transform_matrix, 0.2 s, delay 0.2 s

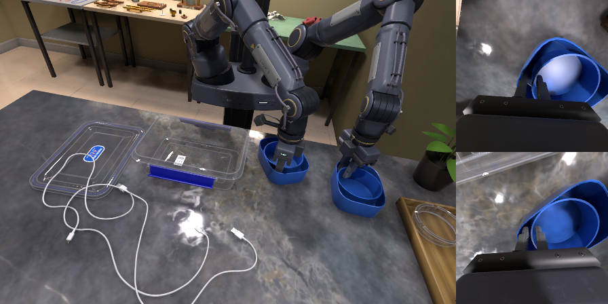R 545 68 39, 0 0 -100, -94 35 0, 14. L 532 274 35, 0 0 -100, 97 24 0, 18. Base. Camera 1062 -130 560, -74 6 -67, 0 100 8
right matrix: -0.348 -0.938 -0.003 0.545 -0.938 0.348 0.003 0.068 -0.001 0.004 -1.000 0.039; gripper: 0.014
left matrix: -0.244 0.970 0.001 0.532 0.970 0.244 0.003 0.274 0.003 0.002 -1.000 0.035; gripper: 0.018
base: 0.000 0.000 0.000

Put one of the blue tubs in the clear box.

right matrix: -0.348 -0.938 -0.004 0.545 -0.938 0.348 0.002 0.068 -0.001 0.005 -1.000 0.039; gripper: 0.000
left matrix: -0.244 0.970 -0.002 0.532 0.970 0.244 0.001 0.274 0.001 -0.002 -1.000 0.034; gripper: 0.000
base: 0.000 0.000 0.001
